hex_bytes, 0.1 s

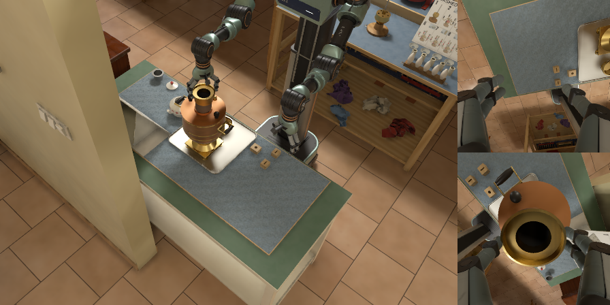R -64 1273 1298, 0 100 0, -94 0 -34, 93, tips 0 -57 146, 12 53 147, -12 53 147. L 265 1284 1034, 0 100 -1, -57 1 82, 92, tips 0 55 145, 12 -55 146, -12 -54 147. Base. Camera 1664, 3 80 61, 100 -4 0

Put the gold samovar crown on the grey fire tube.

7FC7FE81A80080080061C800800800800800800800800800800800800800800800451800800800800800800800800800800800800
